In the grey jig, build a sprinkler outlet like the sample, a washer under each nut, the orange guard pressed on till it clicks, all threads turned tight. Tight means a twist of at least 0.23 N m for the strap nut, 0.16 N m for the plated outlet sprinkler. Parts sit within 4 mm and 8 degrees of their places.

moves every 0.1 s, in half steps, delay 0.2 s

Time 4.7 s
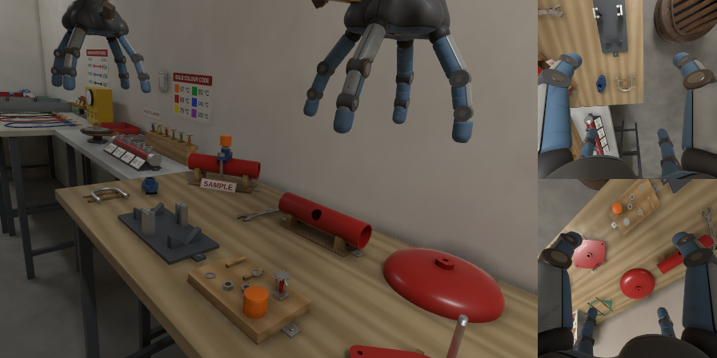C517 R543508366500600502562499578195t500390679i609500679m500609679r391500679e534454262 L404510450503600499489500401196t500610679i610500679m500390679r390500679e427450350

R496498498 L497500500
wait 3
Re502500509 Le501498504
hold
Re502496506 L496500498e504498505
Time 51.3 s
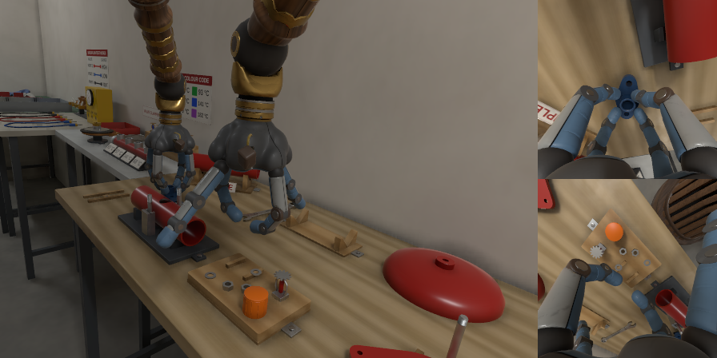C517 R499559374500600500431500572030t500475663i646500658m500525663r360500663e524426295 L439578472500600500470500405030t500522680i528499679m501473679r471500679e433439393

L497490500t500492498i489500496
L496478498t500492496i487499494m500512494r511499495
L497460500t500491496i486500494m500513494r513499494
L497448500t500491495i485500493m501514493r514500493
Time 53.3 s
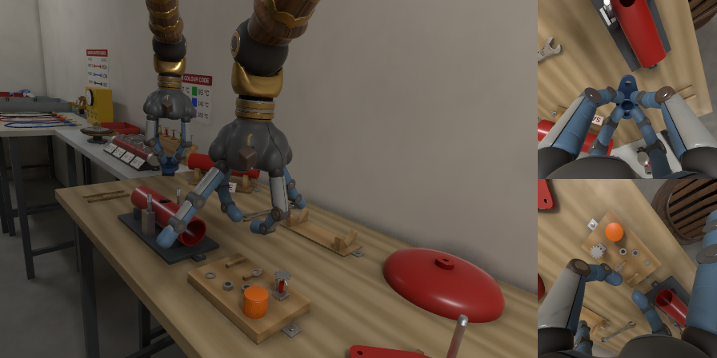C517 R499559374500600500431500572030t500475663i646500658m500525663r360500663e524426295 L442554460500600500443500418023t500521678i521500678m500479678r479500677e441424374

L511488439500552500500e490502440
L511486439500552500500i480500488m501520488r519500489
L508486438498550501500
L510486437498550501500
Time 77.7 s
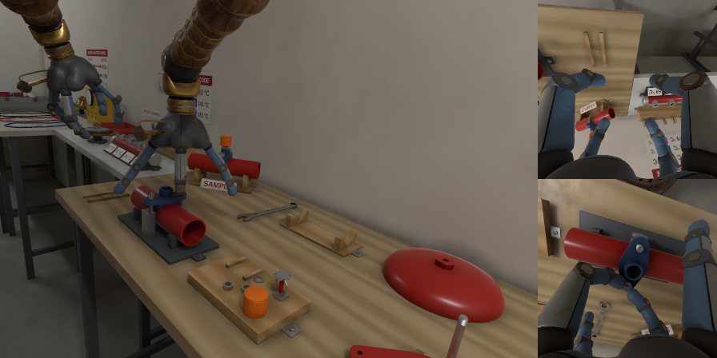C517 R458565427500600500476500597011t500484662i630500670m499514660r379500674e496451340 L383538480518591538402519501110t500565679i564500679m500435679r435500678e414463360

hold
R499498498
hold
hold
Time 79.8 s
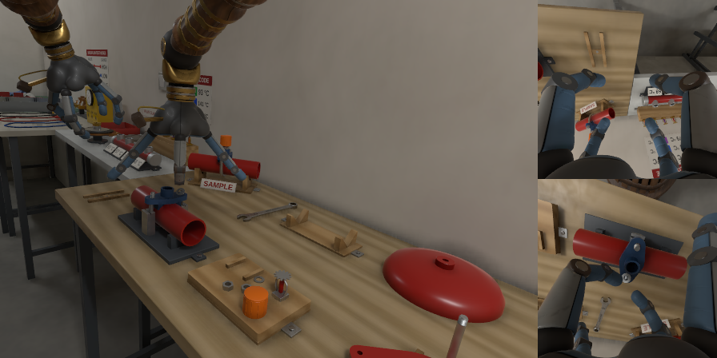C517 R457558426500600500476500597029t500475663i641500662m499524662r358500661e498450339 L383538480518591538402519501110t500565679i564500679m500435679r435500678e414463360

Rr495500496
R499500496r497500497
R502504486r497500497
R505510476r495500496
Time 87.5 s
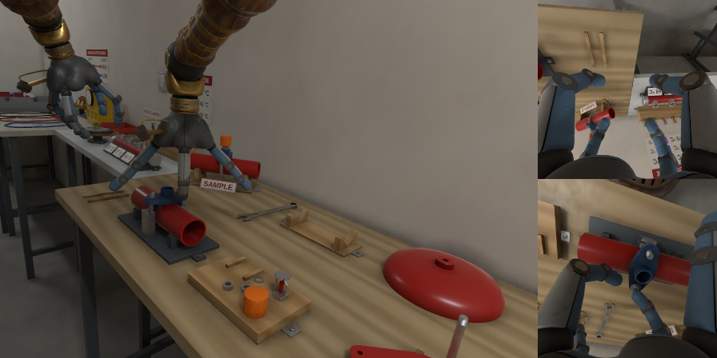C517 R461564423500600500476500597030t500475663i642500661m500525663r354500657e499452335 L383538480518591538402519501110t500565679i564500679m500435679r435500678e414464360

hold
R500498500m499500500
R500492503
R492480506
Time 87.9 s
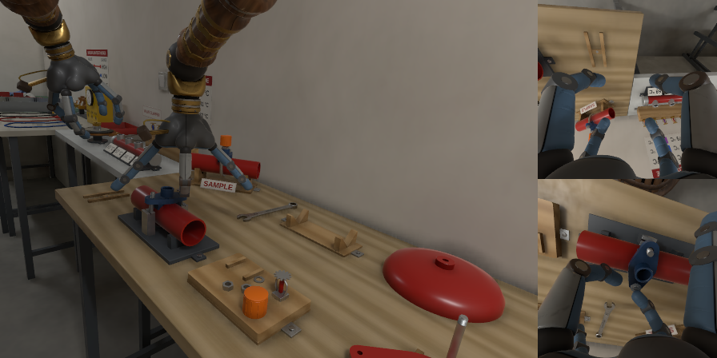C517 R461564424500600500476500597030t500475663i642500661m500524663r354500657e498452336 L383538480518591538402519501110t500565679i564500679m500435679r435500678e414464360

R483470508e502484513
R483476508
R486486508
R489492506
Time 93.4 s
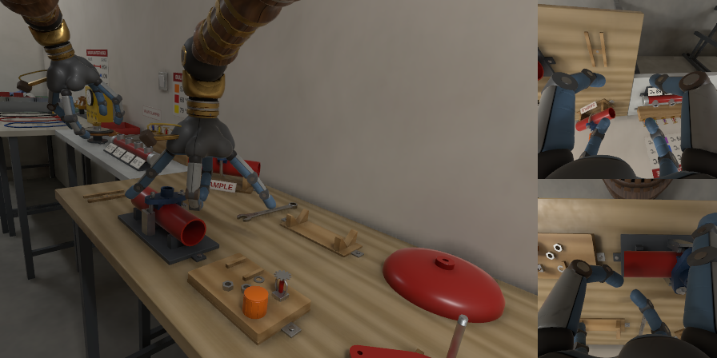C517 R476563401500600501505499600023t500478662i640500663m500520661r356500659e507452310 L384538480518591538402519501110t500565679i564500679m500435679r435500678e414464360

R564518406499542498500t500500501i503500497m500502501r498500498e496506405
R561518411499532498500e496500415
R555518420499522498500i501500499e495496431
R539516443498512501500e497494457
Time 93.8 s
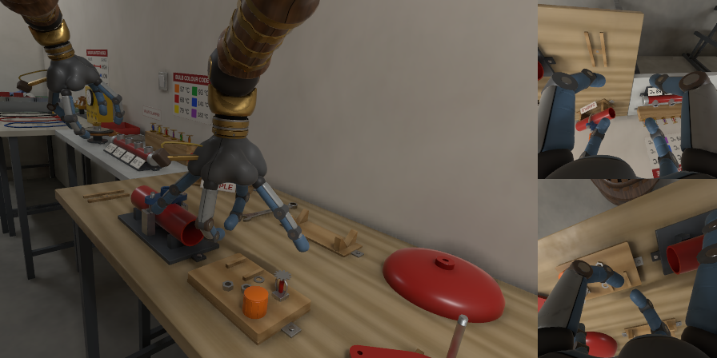C517 R491568379500600501538499592022t500479662i645500658m500520662r355500658e508454286 L384538480518591538402519501110t500565679i564500679m500435679r435500678e414463360

R522514463
R511510484499500498500
R502508493
R498504497
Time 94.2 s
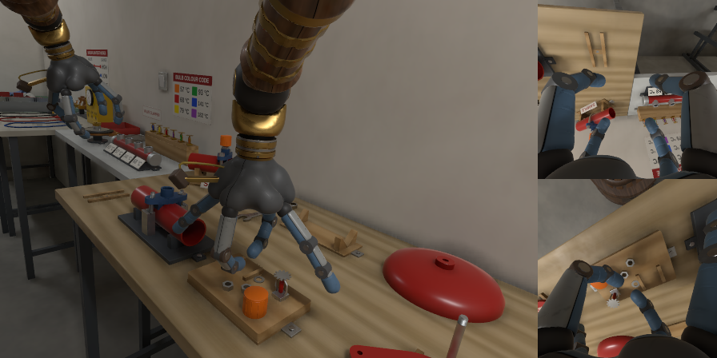C517 R501572366500600500548500588024t500479663i646500658m500522662r354500657e507453273 L384537480518591538402519501110t500565679i564500679m500435679r435500678e414464360

R499502498
R497500500
hold
hold
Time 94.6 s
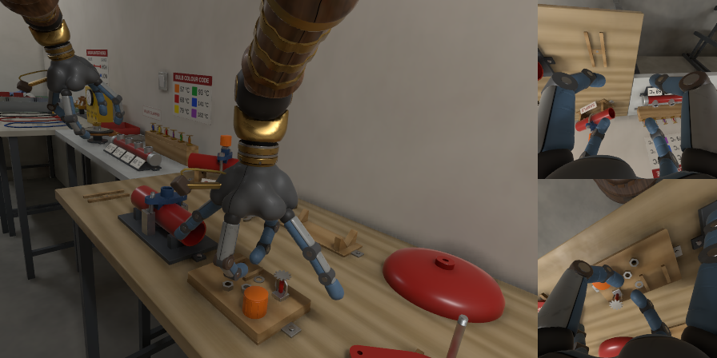C517 R501573365500600500548500588024t500479663i646500657m500522662r354500657e507454273 L384538480518591538402519501110t500565679i564500679m500435679r435500678e414464360

hold
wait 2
R497498502
hold
hold
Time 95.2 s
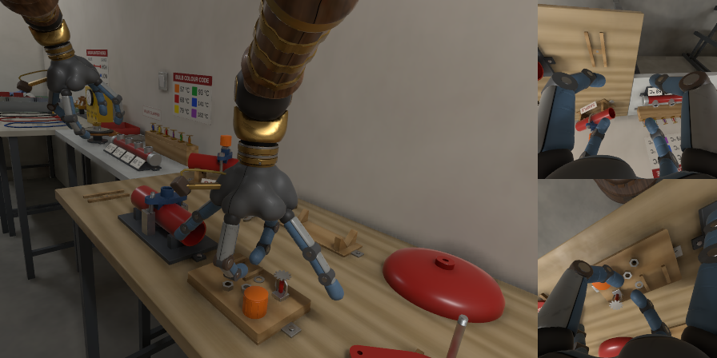C517 R501573365500600500548500588024t500479663i646500657m500522662r354500657e507454273 L384538480518591538402519501110t500565679i564500679m500435679r435500678e414463360

hold
R497516500500510500500
R496532501500518500500
R496534501500512500500
R497528502
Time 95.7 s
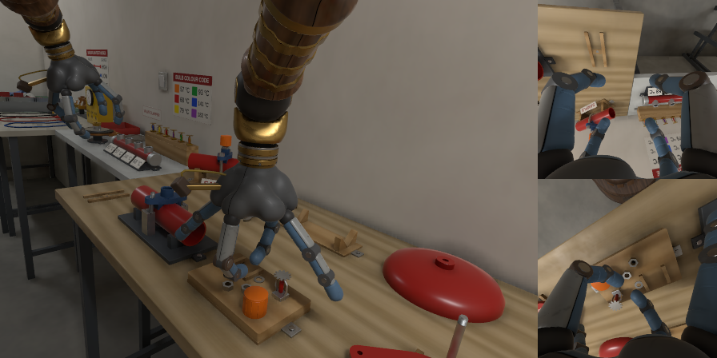C517 R501575365500600500551500586024t500479663i646500657m500522662r354500657e506455274 L384538480518591538402519501110t500565679i564500679m500435679r435500678e414463360

R497520502
R497514500
R499508498
R499504498
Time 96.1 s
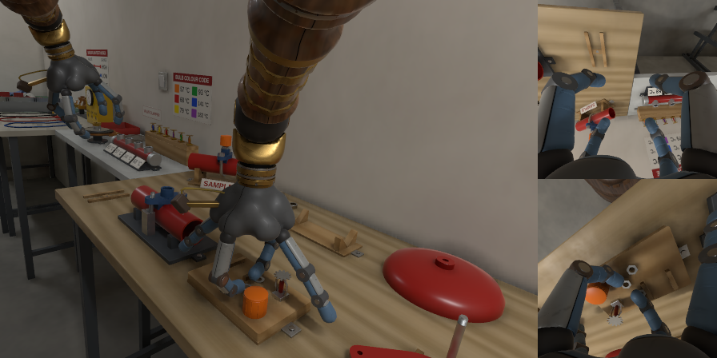C517 R501582366500600500555500583024t500479663i646500657m500522662r354500657e502459275 L384538480518591538402519501110t500565679i564500679m500435679r435500678e414463360

R497500500
hold
hold
Rt500505500m500496500
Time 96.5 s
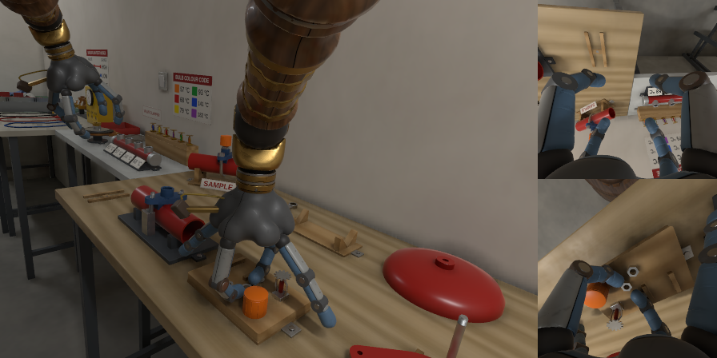C517 R501583365500600500555500583024t500479663i646500657m500522662r354500657e502460276 L384538480518591538402519501110t500565679i564500679m500435679r435500678e414463360

hold
Rt500505500m500495500
Rt500503500m500495500
Rt500501499m500499499
Rt500503498i496500503m500496497r504500503
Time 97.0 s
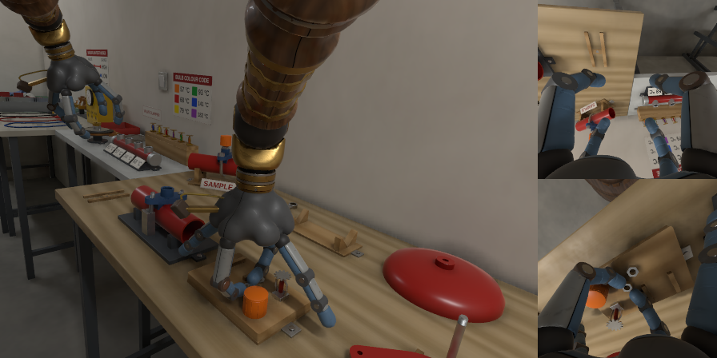C517 R501583365500600500555500583015t500484663i646500657m500518663r354500657e502460276 L384538480518591538402519501110t500565679i564500679m500435679r435500678e414463360

Rt500503497i493500506r506500505
Ri493500506r506500505
R497492500t500502499i493500505r505500504
R497482500i493500505r506500504
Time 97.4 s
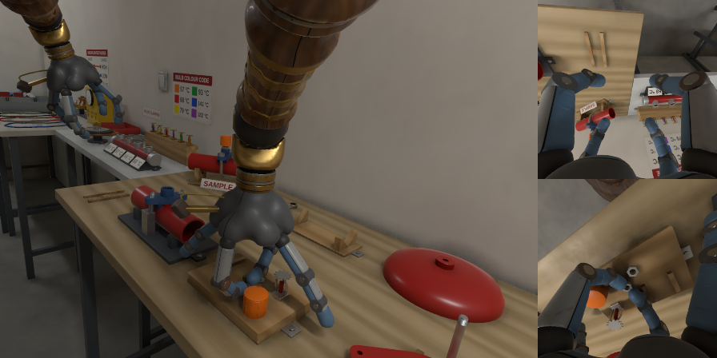C517 R501583365500600500555500583011t500485662i642500660m500516662r357500660e502460276 L384538480518591538402519501110t500565679i564500679m500435679r435500678e414463360

R497472500i494500505m500496498r506500505e513486498
R497464500t500503498i494500504m500495497r505500504
R497468500t500504498i493500504m500494497r506500504
R498478501t500505497i496500503m500493496r508500505
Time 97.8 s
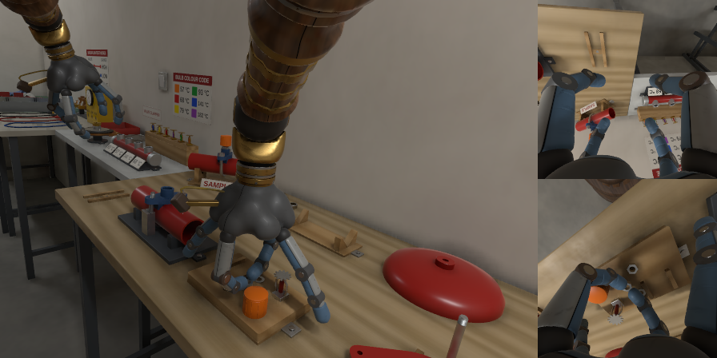C517 R501580365500600500555500583011t500486662i634500667m500516662r364500665e503458275 L384538480518591538402519501110t500565679i564500679m500435679r435500678e414464360

R496488501i493500504m500492495r508500505
R496492501t500506496i493500504m500491494r508500505
Ri495500503r508500505
Ri495500503r507500503
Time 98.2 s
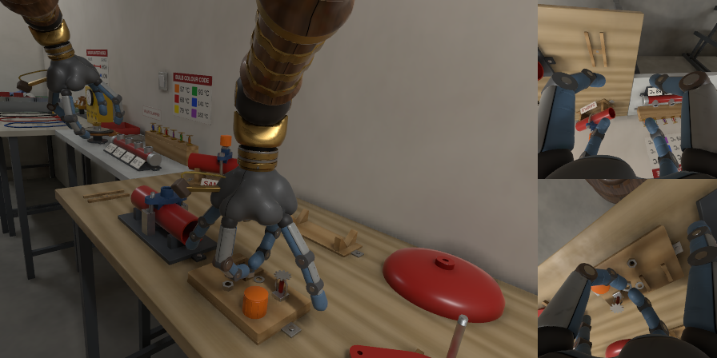C517 R501575365500600500555500583010t500486662i628500671m500516662r372500671e505456273 L384537480518591538402519501110t500565679i564500679m500435679r435500678e414464360

hold
Ri497500501r503500501
Rr503500501
R494482505i498500500
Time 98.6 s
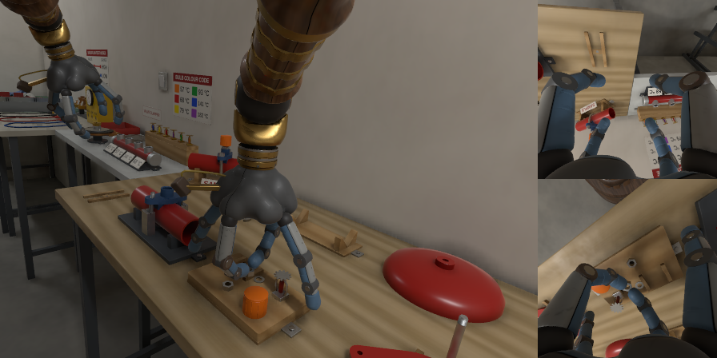C517 R501575365500600500555500583010t500486663i621500675m500516662r382500676e505456273 L384538480518591538402519501110t500565679i564500679m500435679r435500678e414464360

R488458511500496500500i497500501
R479448526500482500500
R468454544500460500500i498500501e532468549
R461466555500444500500e535464569
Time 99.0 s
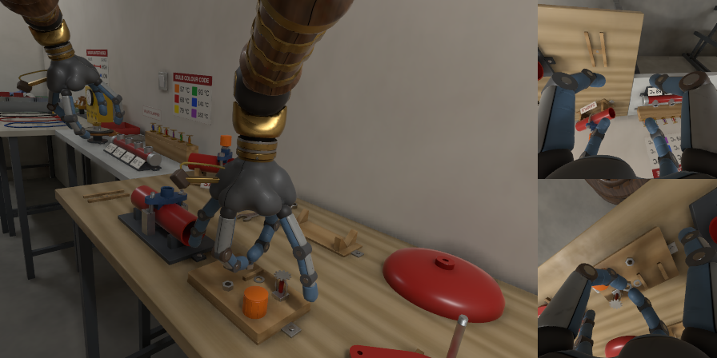C517 R500570367500600500554500584010t500486663i617500676m500516662r384500676e506455273 L384538480518591538402519501110t500565679i564500679m500435679r435500678e414464360

R461478555500436500500
R463486553500436500500
R463490551500436500500
R460490550500436500500
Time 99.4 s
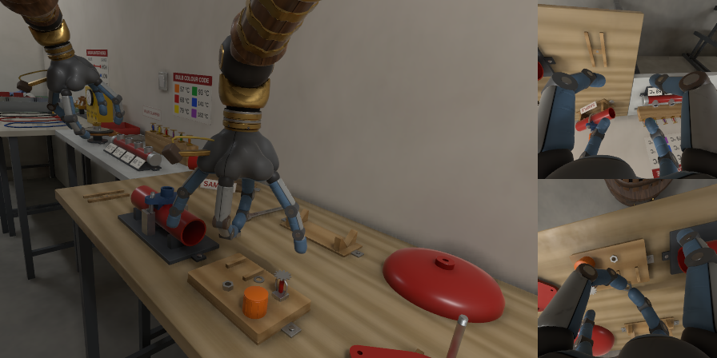C517 R493563378500600500517500598010t500486663i616500677m500516662r384500676e513447286 L384538480518591538402519501110t500565679i564500679m500435679r435500678e414463360

R462490552500438500500e512470582
R462490552500438500500e509470584
R463490551500436500500e502472579
R462490552500436500500e497474578
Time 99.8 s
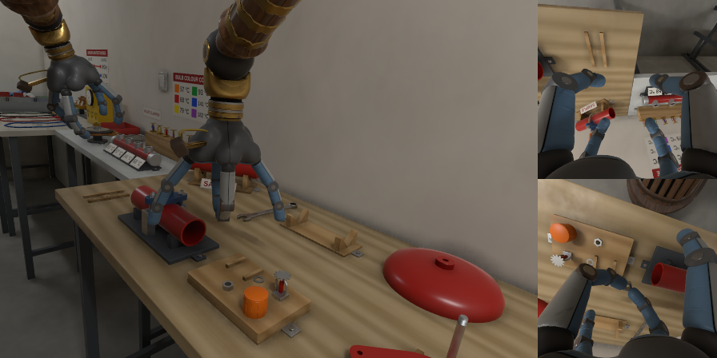C517 R485561389500600500468500595010t500486663i616500677m500516662r384500676e516442303 L384537480518591538402519501110t500565679i564500679m500435679r435500678e414463360

R463488553500436500500e492476576
R462490552501436502500e490476576
R463490551500438500500
R462490552502438499500
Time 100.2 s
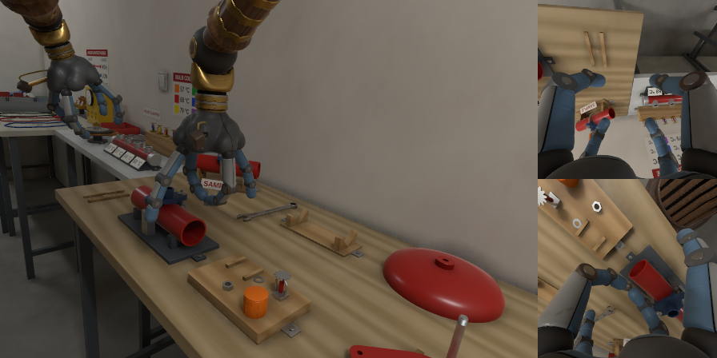C517 R477559401500600499426500567010t500486663i616500677m500516662r384500676e515436321 L384538480518591538402519501110t500565679i564500679m500435679r435500678e414463360

R463488553503436500500
R460490556500440500500
R454490565500450500500e462486579
R456494561500466500500e462492569
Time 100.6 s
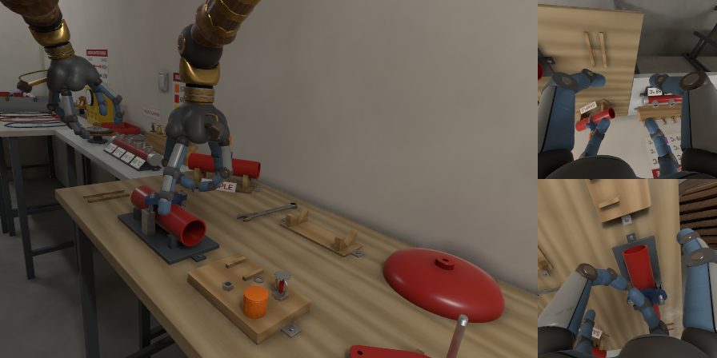C517 R469557413500600500403500524010t500486663i616500677m500516662r384500676e512431336 L384538480518591538402519501110t500565679i564500679m500435679r435500678e414464359

R465498547
R476502528m501492494
R490504513
R494506502503500500500
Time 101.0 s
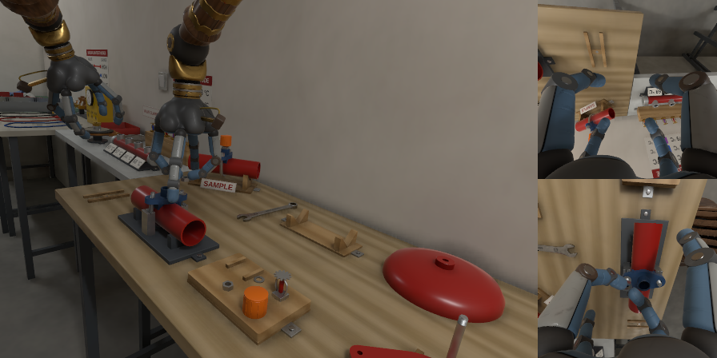C517 R460556426500600499400500497010t500486663i616500677m500516662r384500676e504429351 L383538480518591538402519501110t500565679i564500679m500435679r435500678e414464359

hold
R500500497
R500500500
hold
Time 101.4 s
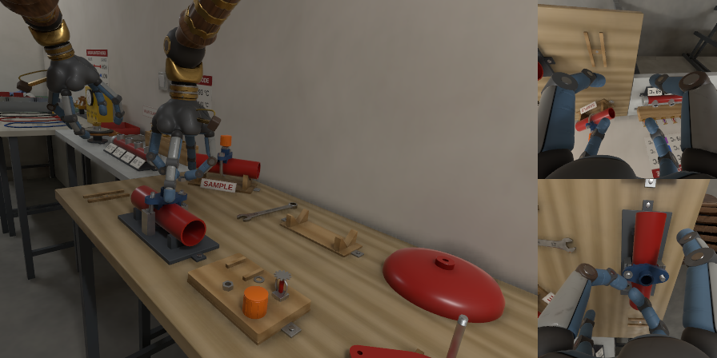C517 R459558428500600500400500497010t500486663i616500677m500516662r384500676e502430352 L383538480518591538402519501110t500565679i564500679m500435679r435500678e414464360

hold
hold
hold
hold
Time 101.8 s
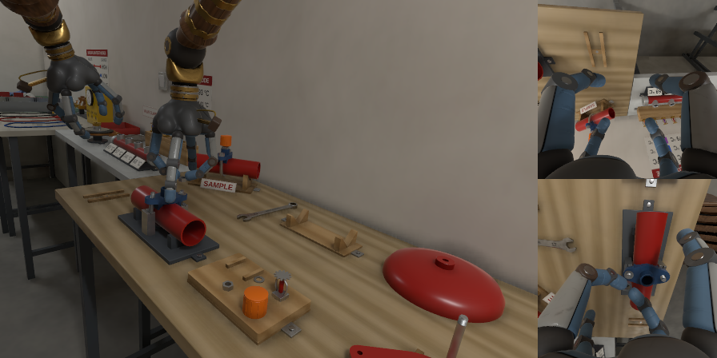C517 R459558428500600500400500497010t500486663i616500677m500516662r384500676e502431352 L383538480518591538402519501110t500565679i564500679m500435679r435500678e414464360

hold
R499500496
hold
R499498496
hold
R499498498
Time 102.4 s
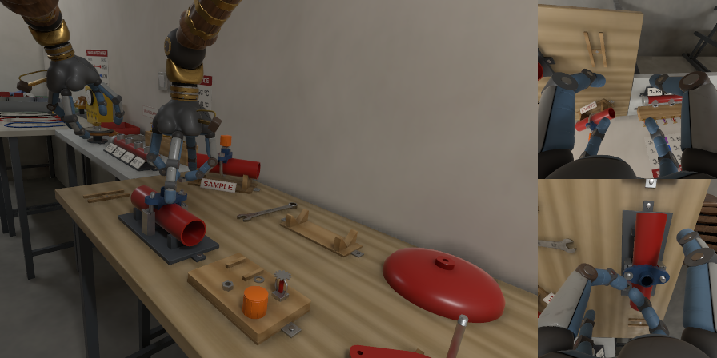C517 R459558428500600500400500497010t500486663i616500677m500516662r384500676e502431352 L383538480518591538402519501110t500565679i564500679m500435679r435500678e414464360

hold
R499504498
R498508497
R498508497
R499508496
